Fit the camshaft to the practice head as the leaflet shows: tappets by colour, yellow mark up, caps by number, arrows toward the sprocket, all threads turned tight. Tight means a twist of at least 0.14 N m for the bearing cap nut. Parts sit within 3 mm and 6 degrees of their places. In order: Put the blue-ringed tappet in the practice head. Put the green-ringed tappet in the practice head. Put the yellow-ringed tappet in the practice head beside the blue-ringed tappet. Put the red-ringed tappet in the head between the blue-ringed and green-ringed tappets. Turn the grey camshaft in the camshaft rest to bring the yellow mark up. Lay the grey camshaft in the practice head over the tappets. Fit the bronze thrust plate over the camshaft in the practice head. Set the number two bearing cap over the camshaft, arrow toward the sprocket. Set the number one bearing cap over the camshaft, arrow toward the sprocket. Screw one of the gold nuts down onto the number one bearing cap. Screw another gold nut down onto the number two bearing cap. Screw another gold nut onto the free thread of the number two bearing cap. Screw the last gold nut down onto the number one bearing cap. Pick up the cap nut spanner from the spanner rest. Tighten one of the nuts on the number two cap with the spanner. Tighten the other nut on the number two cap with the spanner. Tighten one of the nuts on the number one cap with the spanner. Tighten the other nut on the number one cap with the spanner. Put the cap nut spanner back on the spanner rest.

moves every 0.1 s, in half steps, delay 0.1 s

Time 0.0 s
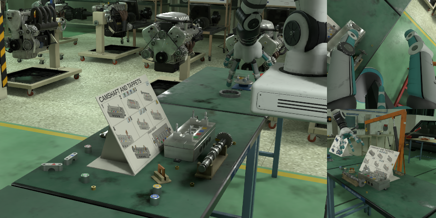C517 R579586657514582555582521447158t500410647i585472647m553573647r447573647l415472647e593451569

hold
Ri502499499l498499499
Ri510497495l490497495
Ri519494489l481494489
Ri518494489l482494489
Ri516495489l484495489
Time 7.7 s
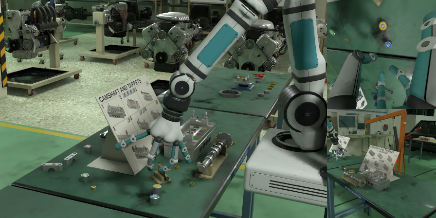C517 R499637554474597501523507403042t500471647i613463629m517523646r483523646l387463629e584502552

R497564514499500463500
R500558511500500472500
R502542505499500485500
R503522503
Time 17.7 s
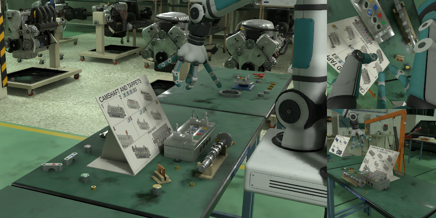C517 R520593633481597517465509407042t500471647i613463629m517524646r483524646l387463629e599501552

R421468402484554520500
R406472414479556516500
R393476426477554511500
R383480435476550506500
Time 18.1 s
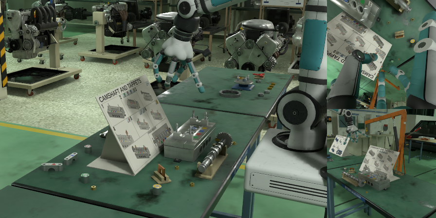C517 R504586611476595517430495429042t500471647i613463629m517524646r483524646l387463629e603501550

R378486444478546501500
R373490451480542497500
R371492456483540494500
R370496458485538490500
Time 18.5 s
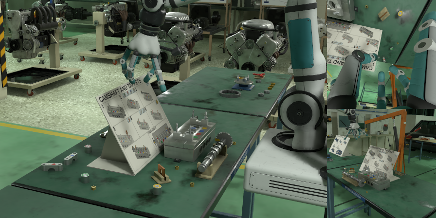C517 R479582598480597511410486459042t500471647i613463629m517524646r483524647l387463629e585502557

R375506462487534489500
R384520468489532490500
R397540472490530492500
R413562476492526493500
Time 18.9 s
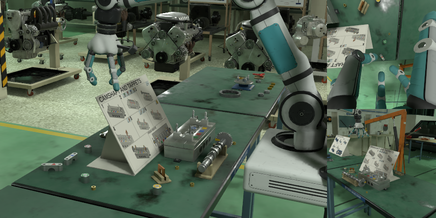C517 R452584589491599506401492485042t500471647i613463629m517524646r483524647l387463629e556513562

R430580482494520493500
R447590487496514494500
R461596490497510497500
R472596494498508499500
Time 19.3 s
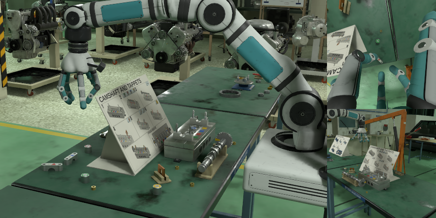C517 R436600584498600502400498502042t500471647i613463629m517524646r483524647l387463629e537528564

R482594497498506499500
R488592498498504499500
R494592498
R498590499499502502500
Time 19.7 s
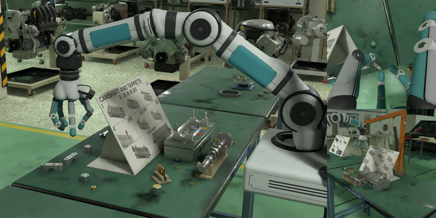C517 R431621583500600501400500506042t500471647i613463629m517524646r483524646l387463629e529538565

R503586503
R510582508
R523570517
R540554530
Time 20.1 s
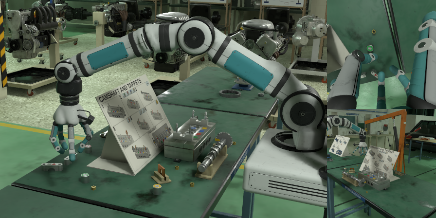C517 R431640583500600500400500507042t500471647i613463629m517524646r483524647l387463629e526543566

R547542534
R540536530500500500500
R525528518
R510512508
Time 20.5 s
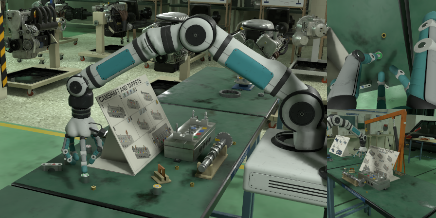C517 R439651590500600500400500507042t500471647i613463629m517524646r483524647l387463629e527542569

R504500501
hold
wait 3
R503498503
hold
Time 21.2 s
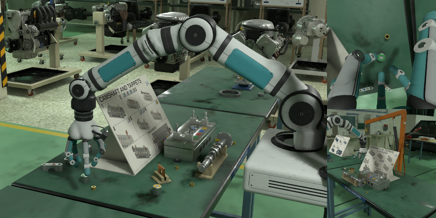C517 R440653591500600500400500507042t500471647i613463629m517524646r483524647l387463629e527542569

hold
hold
R502514501
R502530501
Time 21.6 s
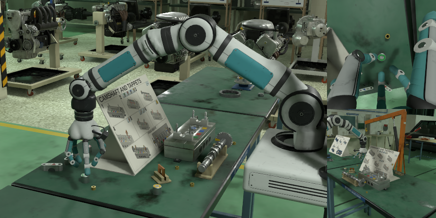C517 R440653591500600500400500507042t500471647i613463629m517524646r483524647l387463629e527542569

R502538501
R502534501
R504532501
R502526501
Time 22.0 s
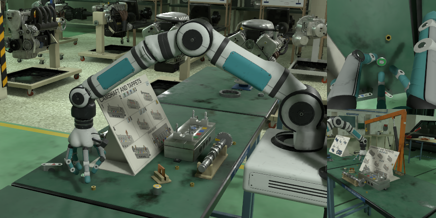C517 R440660591500600500400500507042t500471647i612463629m517524646r483524647l387463629e525545570

R502514501
hold
hold
Rt500502500m499499500r501499500
Rt500505500m497496500r503496500
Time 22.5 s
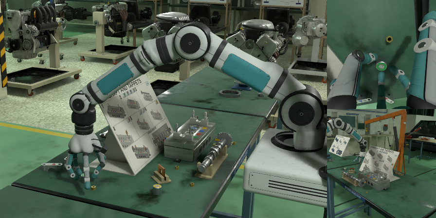C517 R440664591500600500400500507042t500471647i613463629m517524646r483524647l387463629e524547570

Rt500508500m495493500r505493500
Rt500505500m494491500r506491500
Rt500505500m497496500r503496500
Rt500505500m497496500r503496500
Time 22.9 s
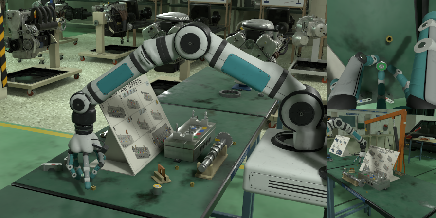C517 R440664591500600500400500507028t500478647i613463629m513518647r487518647l387463629e524547570

Rt500508496i499500501m496495496r504495496l502501502
Rt500515491i496501503m492489492r509489492l504502504
R502496501t500518488i493502506m490486489r510486489l507502506
R499474497t500518489i494502505l507502506
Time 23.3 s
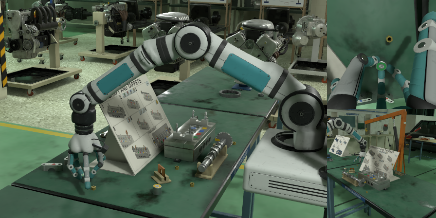C517 R440664591500600500400500507023t500481646i611464631m511516646r489515646l388464630e524547570

R490450492t500519488i494502505m490486490r510486490l506502505
R469444476i494502505l506502505
R453444461i494502504m489486490l506502505
R459422466i494502504
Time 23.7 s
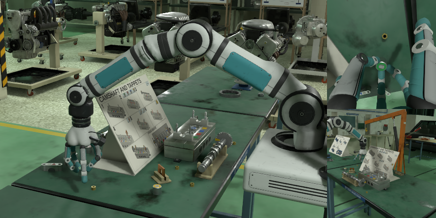C517 R436656588500600500400500507022t500481646i604466637m511515645r489515645l396466637e525546568

R479392482
R496372494t500519488i495502503
R506366502
R513364505499502502500
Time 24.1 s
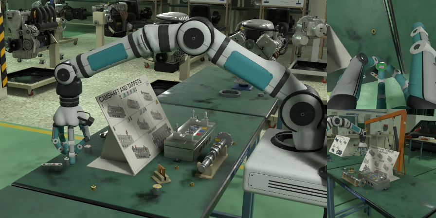C517 R430635583500600500400500507022t500481646i597468641m511516645r489515645l400468640e526542565

R519364505i497501502m490485490r511486490
R528366506501502503500
R537370509502502505500
R553376513502504507500
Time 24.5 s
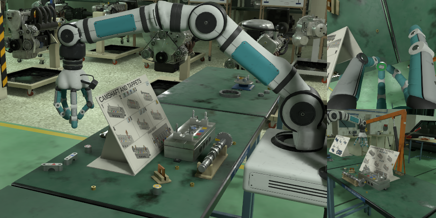C517 R433607584498600501400498508022t500481645i594470644m511515645r489515645l400468640e535531564

R569388515504506508500
R585416519505508510500
R597444521504510512500
R608474525504510512500
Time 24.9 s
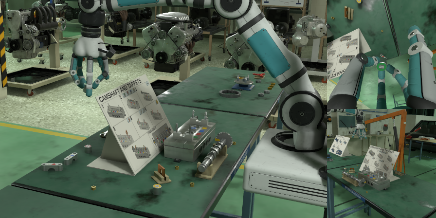C517 R447584587491600504401491513022t500481645i593470644m511515645r489515645l400468640e552516562

R616500526503510514500
R621518530505512515500
R624526533505514515500
R625534536504514512500
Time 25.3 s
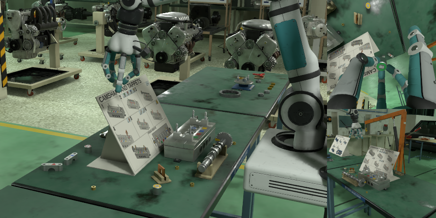C517 R470583593481598508404479520022t500481645i593470644m511515645r489515645l400468640e579504558

R625540542503516510500
R619546548502518505500
R610554554501520503500
R598560564501520498500
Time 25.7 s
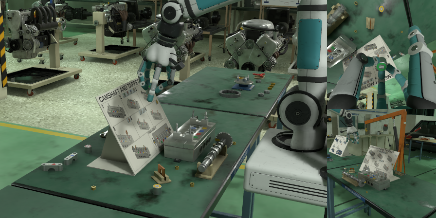C517 R496591602474596513409471530022t500481645i593470644m511515645r489515645l400468640e600501552

R583566580498520493500
R566570593493518489500
R552570602492518488500
R541568609490518488500
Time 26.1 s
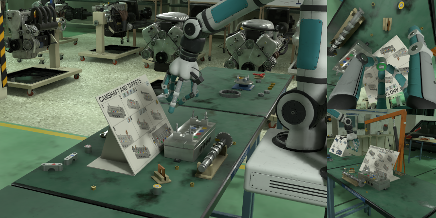C517 R515605618479597514414475544022t500481645i593470644m511515645r489515645l400468640e599501552

R535568613488518485500i501500499m489486490r510486491
R528570615488516485500
R523568617488516485500
R518570611488514485500i498501501m489486490
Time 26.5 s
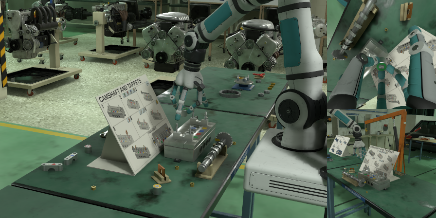C517 R522620641489599507418487556022t500481645i593470644m511516645r489515646l400468640e585504570

R512574599490512486500
R509574574493510489500
R504568540
R501552513
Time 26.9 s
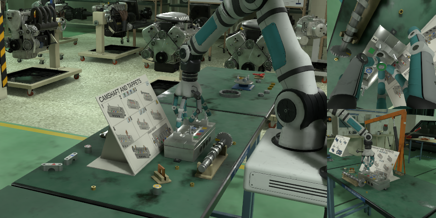C517 R526636661499600499423500564022t500481645i592471644m511516645r489515646l400468640e573515592

R500524500
hold
hold
hold
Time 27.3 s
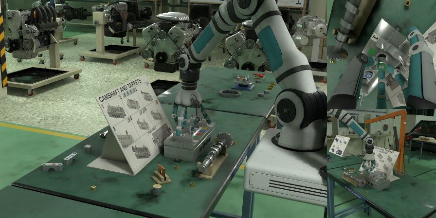C517 R526643663500600500423500564022t500481645i591471645m511516645r489515646l400468640e571518596

hold
R499500497
hold
hold
hold
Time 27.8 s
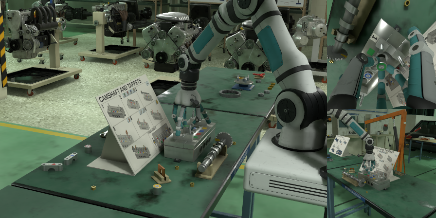C517 R526643663500600500423500564022t500481645i591471645m511516645r489515646l400468640e571518596

R503500499
R503504497
R501512496
R501520498
R501526498
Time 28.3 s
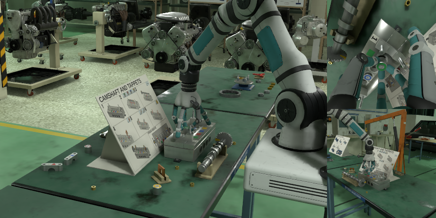C517 R526645663500600500423500564022t500481645i591471645m511516645r489515646l400468640e570519596

R503524499
R503514499
hold
R501498498
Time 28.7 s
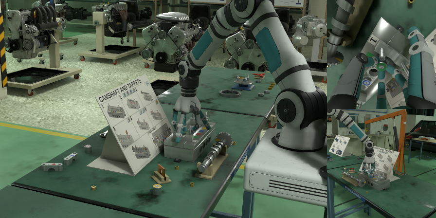C517 R526650663500600500423500564022t500481645i591471645m511516645r489515646l400468640e569521598

hold
Rt500515491i499500500m492489493r509489493
Rt500505497m497496498r503496498
Rt500499500i501500500m500501500r499500500
Ri501500500
